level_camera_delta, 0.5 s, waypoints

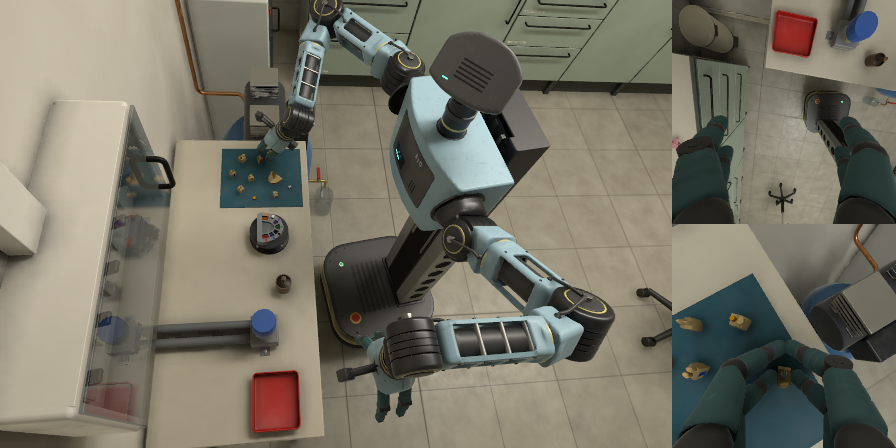R -85 1100 823, -41 89 20, 42 0 91, 0, tips 19 -5 131, 19 8 131, -19 14 131, -19 -14 131. L 169 794 125, 0 100 0, -24 0 97, 112, tips 19 66 131, 19 -66 131, -19 -66 131, -19 66 131. Base. Camera 1133, 10 88 46, 99 -12 0

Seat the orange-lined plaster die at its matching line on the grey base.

R503455474500539500500t500503499i500496498m500495498r500504498 L500500500 B500500500
